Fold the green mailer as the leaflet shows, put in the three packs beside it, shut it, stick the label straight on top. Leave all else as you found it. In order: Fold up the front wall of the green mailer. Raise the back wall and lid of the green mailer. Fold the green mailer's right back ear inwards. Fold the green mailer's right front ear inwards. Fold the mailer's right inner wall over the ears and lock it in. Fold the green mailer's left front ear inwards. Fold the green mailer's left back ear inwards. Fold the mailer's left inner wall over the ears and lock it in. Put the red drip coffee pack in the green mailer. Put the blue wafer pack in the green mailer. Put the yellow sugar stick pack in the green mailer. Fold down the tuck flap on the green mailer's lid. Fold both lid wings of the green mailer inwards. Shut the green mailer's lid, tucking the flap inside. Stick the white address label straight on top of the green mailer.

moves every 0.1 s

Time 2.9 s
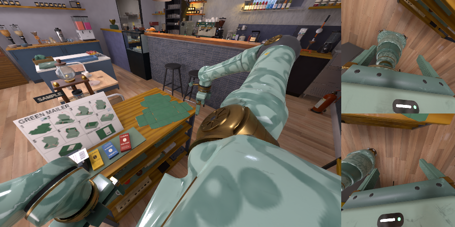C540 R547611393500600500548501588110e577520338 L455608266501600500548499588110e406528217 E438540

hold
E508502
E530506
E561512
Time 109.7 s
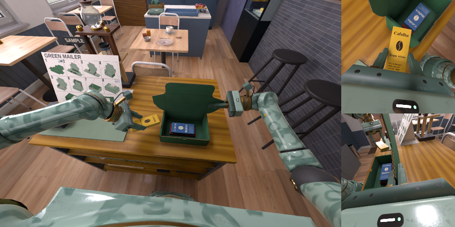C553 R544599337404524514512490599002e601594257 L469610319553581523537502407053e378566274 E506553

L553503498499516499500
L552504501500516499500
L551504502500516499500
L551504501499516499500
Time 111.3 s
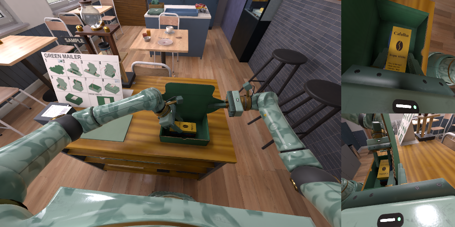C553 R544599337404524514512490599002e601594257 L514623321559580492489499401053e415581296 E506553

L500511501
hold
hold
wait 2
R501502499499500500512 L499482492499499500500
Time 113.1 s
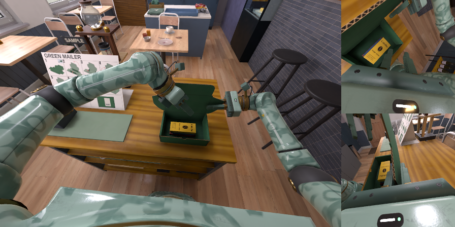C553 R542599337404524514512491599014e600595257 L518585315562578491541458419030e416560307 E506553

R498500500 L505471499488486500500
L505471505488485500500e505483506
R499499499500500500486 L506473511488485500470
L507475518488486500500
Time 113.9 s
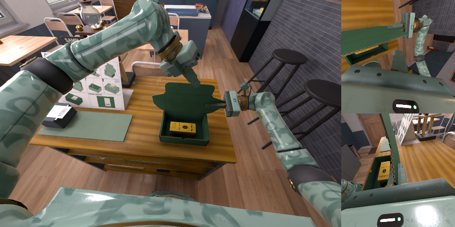C553 R542599337404524514512491599002e600595257 L525563329564576490569437464000e424543312 E506553

L508495538489485500500
L509504538490486500500
L509511532491488500500
L507522512495493500500
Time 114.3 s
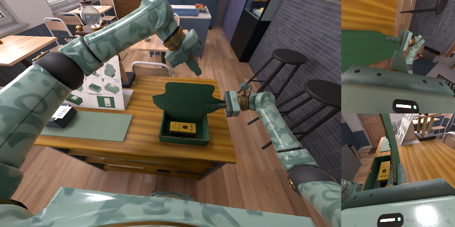C553 R542599337404524514512491599002e600595257 L529563344566575491574434489000e433542313 E506553

L505530492499497500500
L503525487
L502514491
L501506496
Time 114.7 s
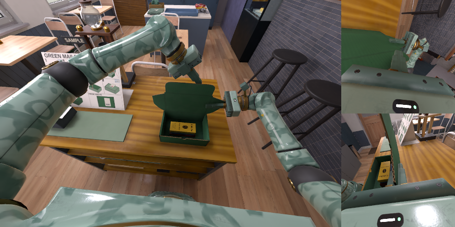C553 R542599337404525514512491599002e600595257 L530573341566575492574434492000e431547313 E506553

hold
hold
L500500487502498500500
L499502475505497501500
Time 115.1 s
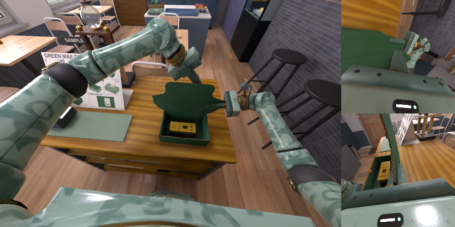C553 R542599337404525514512491599002e600595257 L530574339566575494574434492000e430548312 E506553

L498508472507496501500
L499515474507495501500
L499524478506495502500
L499530483506495503500
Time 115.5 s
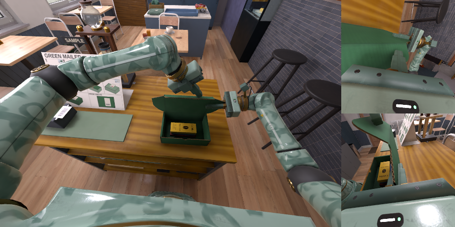C553 R542600337404524513511488599003e600595257 L530579329565576507576436491000e424549312 E506553

L500532492507495503500
L501532498506495503500
L501529506505496504500
L500525513503497504500
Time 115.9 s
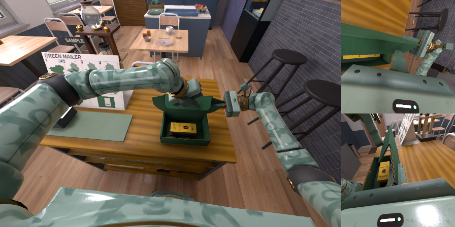C553 R542599337404524514512490599003e600595258 L530590328561576520579439490000e424555311 E506553

L500514512
hold
R500500499500500500500
hold
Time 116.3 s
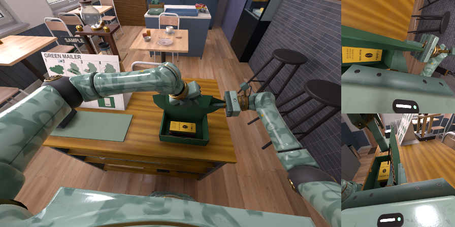C553 R542599337404525515513490599002e600595257 L530593331560577522580441490000e425556310 E506553

L498500498501501501500
L490492484503505501500
L480483469506509501500
L473481468508512502500
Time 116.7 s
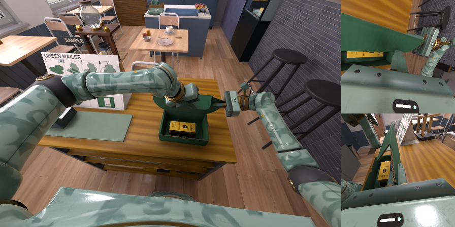C553 R542599337404525515513490599002e600595257 L525590324561577521579442482000e420554309 E506553

L472485475508513502500
L471491488508515502500
R499500500499500500524 L468496499509516503536
R499500501 L466498505510516503500
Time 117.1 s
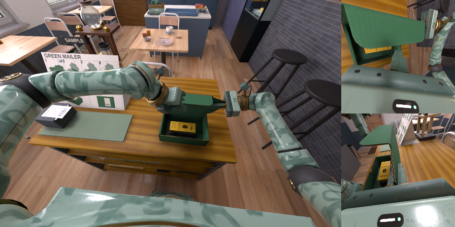C553 R542599337404525515513491599002e600595257 L514586318563576518575447461000e406551305 E506553

L466498505510516502500
L467499505509516502500
R500499500 L467499505509517502500
L467498505510517502500
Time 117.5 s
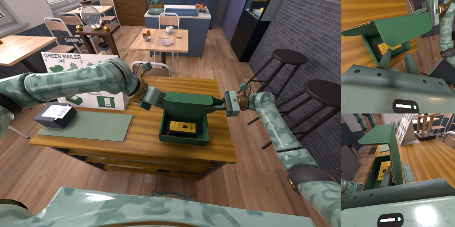C553 R542599337404525514513491599026e600595257 L498585320565575513562458434036e392550297 E506553

L467498505510516503500
R502499500 L470499506510516503500
R505498500 L473499510510516502500
R510497499 L480499516510516502500
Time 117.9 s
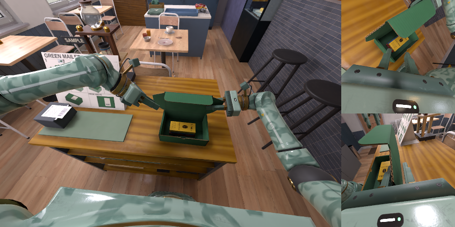C553 R543599337404525514513491599026e600594257 L485585324565575509545471416036e383549289 E506553

R514496498 L486499521510516503500
R517496497 L490499523510516503500
R517496497 L490499524510516502500
R516495497 L490499524510516502500
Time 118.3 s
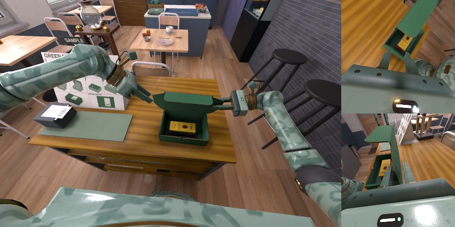C553 R548598337404525515513491599026e604593256 L480584332564576505527484405036e385550290 E506553

R515495498500500499500 L490500522509516502500
R511498499499500493500 L493503517508514502500
R505501499499501487500 L497506511508512502500
R502502499499501483500 L499508507507510502500
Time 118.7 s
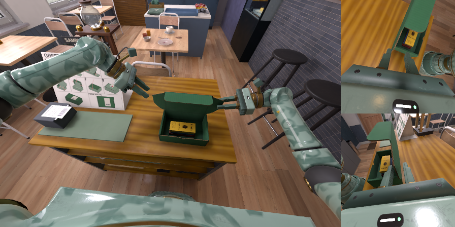C553 R554597336407534515513491599026e608589256 L476586341563578500503498400036e388551293 E506553

R501503499498501482500 L500509505506509502500
R501503500497501482500 L502510505506509501500
R501504500498502482500 L504512504506508501500
R501503500498502482500 L509516502504505501500
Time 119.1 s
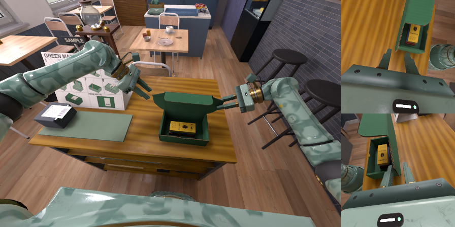C553 R554599336420559515512491599026e612584258 L477590344562579499489507401036e391554295 E506553

R502502499498501482500 L514521500501502500494
R502501499498501483500 L517522499500500500500
R502502499498501485500e500492509 L516521500
R501501499499501491500 L510513500
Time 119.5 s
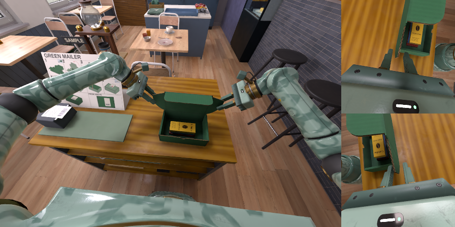C553 R555600336438577515513491599026e613578262 L484599344561579498487508401030e396559297 E506553

L504505499
R500499499500500499500 L501500499
hold
R500500500
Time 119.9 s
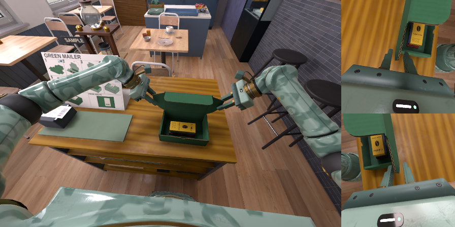C553 R555600336441579515513491599026e613578263 L485601344561579498487508401030e397560297 E506553

R500500500500500500474 L500499500500500500470
hold
hold
hold
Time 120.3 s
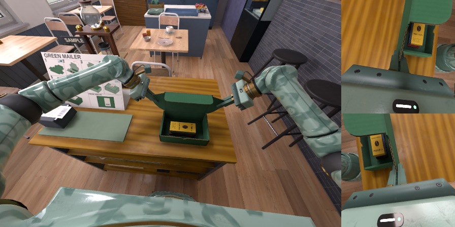C553 R555600336441579515513491599002e613578263 L485601344561579499487508401002e397560297 E506553

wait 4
R500499499
hold
hold
hold
R499498500500507501500 L500500499500492499500
R497498500500515502500 L499499498500484499500
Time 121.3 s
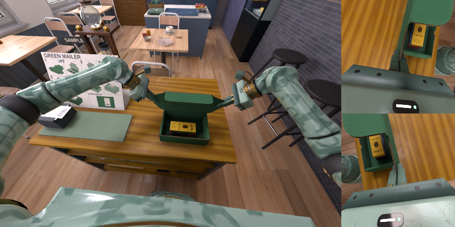C553 R555600336442579519520491598002e613578262 L485601344562578504496508400002e396560296 E506553

R496498499500518502500 L499499497499481499500
R496498499500518502500 L500499498499481499500
R496499501500519502500 L501500500499481499500
R495499501501519502500 L501500501500481499500
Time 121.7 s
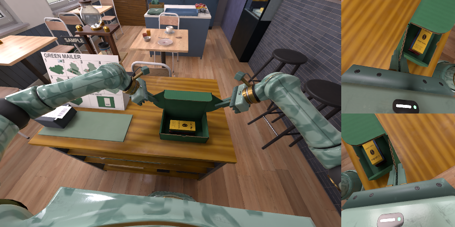C553 R554600336447577535547492588002e615580257 L485600344560577521524507403002e391560293 E506553

R494499502501518502500 L501500501500481499500
R493499503500518502500 L501500501500481499500
R493500503500519502500e493509498 L501501502499481499500
R493500503500518501500 L502501502499481499500
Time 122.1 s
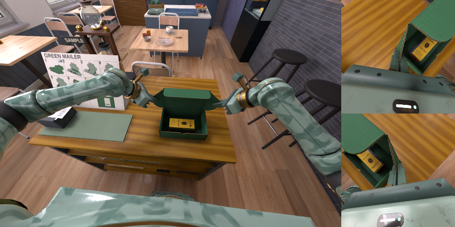C553 R551600337457576549570493571002e615583255 L485601344554576537551506414002e390561292 E506553

R493500504501518501500 L502500503500481499500
R492500505501518501500 L503500503500481500500
R492500505500518501500 L503500504500481500500
R492500505500518501500 L503500504500481499500
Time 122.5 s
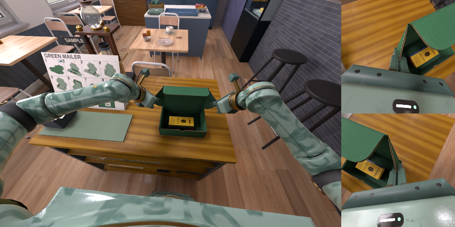C553 R549600340471575560587495549002e610587257 L486601346542575551573505432002e394564293 E506553

R492500506499518501500 L504500504499482500500
R492499507498518501500 L505500505498482500500
R492499507497517500500 L505499506497482500500
R492498508496517500500 L505498507496482501500
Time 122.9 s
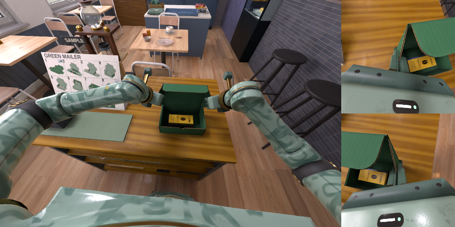C553 R545600343486576563597498524002e602590262 L488601348528577558590501456002e401566297 E506553

R492498508496517501500 L505498507496482501500
R492498507497517500500 L505498506497482501500
R491499506499518500500 L505499505499482501500
R491500505501518500500 L505500504501482500500
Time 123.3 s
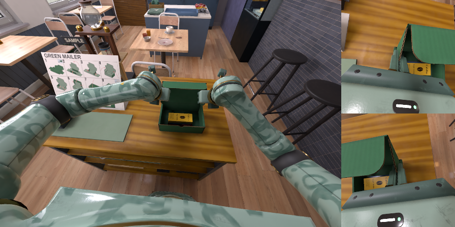C553 R542599346503578562600500496002e591591270 L490601351511579561598500482002e412567303 E506553

R492501504502517499500 L505500503503482500500e524501509
R492501503504516499500 L505501502504483500500
R495503498509511499500 L503503498509489500500
R497506493514504498500 L501506492515495499500
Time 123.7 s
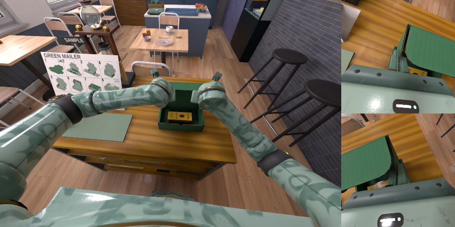C553 R540601346516571568597502476002e582595271 L491602350499572569600499503002e420568304 E506553

R499508489517501497500 L500508488518499499500
R499510488518500497500 L500510489518500499500
R499511490518500497500 L499511490518500499500
R499511491518499497500 L499512490518501499500e497513491
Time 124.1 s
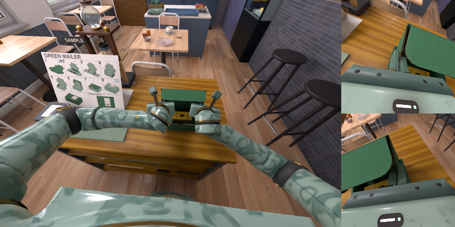C553 R539605342517549586597506477002e590597263 L491606346500549587600495502002e418576300 E506553

R500511491517497495500 L498512491518503500500e496508493
R501511492516495494500 L497512492517505502500e495505494
R502510493514495493500 L497511493515506503500
R502508495512495494500 L497510494512505503500
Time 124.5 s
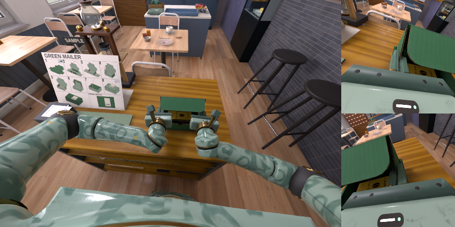C553 R539610339513526596599504485002e598596257 L489610343507527596600497494002e416579298 E506553

R501506497508497495500 L498507496509504502500
R501503498505498497500 L499505497505503501500
hold
hold
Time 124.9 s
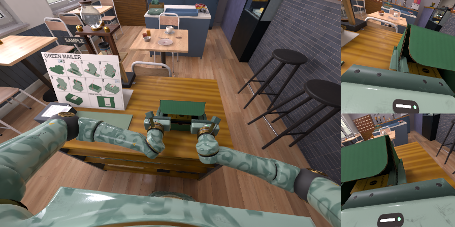C553 R540611338511519598599501489002e600596255 L489612342509520598600499491002e415580297 E506553

hold
R500499501499500499518
R501499499499500498500
R500497490e503499499
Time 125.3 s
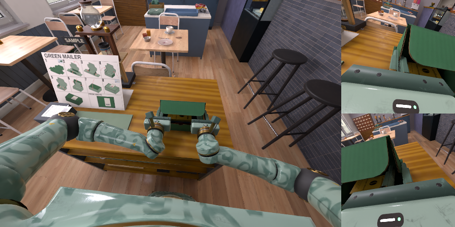C553 R540611337511519598599500489020e600596255 L489612342510519598600499490002e415580297 E506553

R499495480500499499500
R502493474499496499500
R507492473496492498500
R512493479494488497500
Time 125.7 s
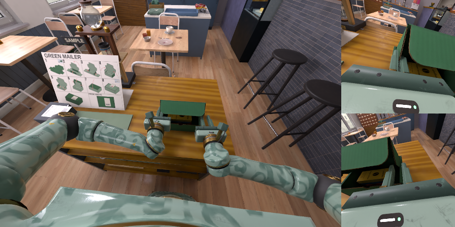C553 R541608326502523597600497498020e607593251 L489612342510519598600499490002e415580297 E506553

R516494486493485496500
R518494490493483496500e542454493
R516494492492483497500e538451491
R510490497492483497500e529454493
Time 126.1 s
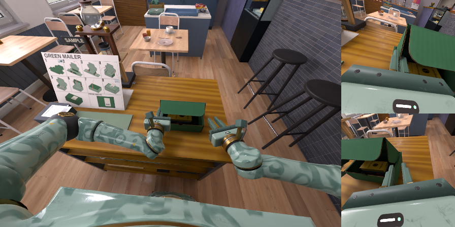C553 R548606322481534592597493523020e624576247 L489612342510519598600499490002e415580297 E506553

R504486502492483496530e521459497
R500484505492483496500
R498483506492482496500
R498482506492483496500
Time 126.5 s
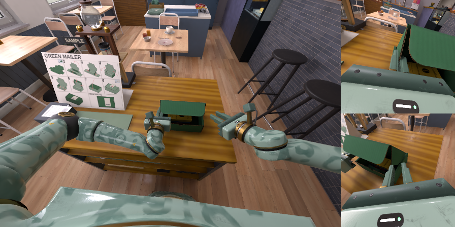C553 R548600324463545581589491545020e631559246 L489612342510519598600499490002e415580297 E506553

R499482506492483497500
R499483506492483497500
R498483506493483496500
R497483506493483496500
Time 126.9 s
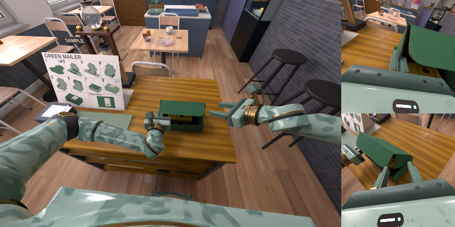C553 R547592326446557562572494569050e633545249 L489612342510519598600499490002e415580297 E506553

R495484506492483496500
R488488507492483496500
R481494508492483496525
R477497508492483496500
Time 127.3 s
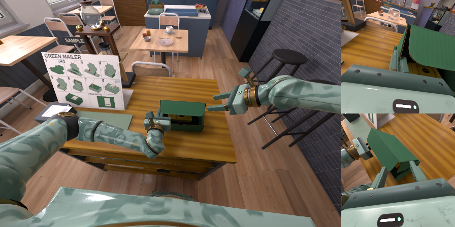C553 R541588330436567539552499586074e629534259 L489612342510519598600499490002e415580297 E506553

R476498508492483496500
R476498507492483497500
R476499506492483497500
R475504506493484497500
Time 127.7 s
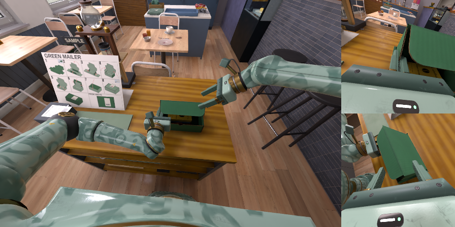C553 R531588333433573513528508596075e619534273 L489612342510519598600499490002e415580297 E506553

R475510506494486497500
R477517505495488497500
R480519504496491498500
R486515503497494499500e482506514
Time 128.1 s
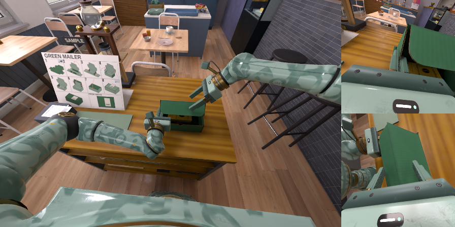C553 R522595335435576496512515598075e607538285 L489612342510519598600499490002e415580297 E506553

R492509502
R496504500500499499500
hold
R500499500
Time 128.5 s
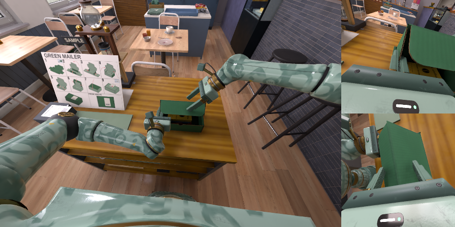C553 R520596335436576495510515598075e604538287 L489611342510519598600499490002e415580297 E506553

hold
hold
hold
R501502501507500499472
R501504503515500499500
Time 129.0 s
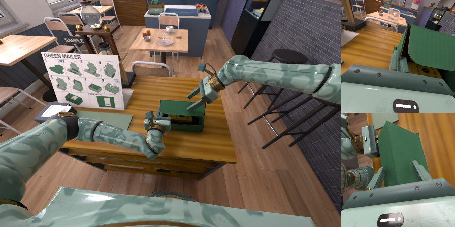C553 R520597336436577500510508599061e605538286 L489611342509519598600500490002e415580297 E506553

R500504503518500498500
R500503503518500498490
R500503503518500498487 L500501500499500500500
R501502504518500498500
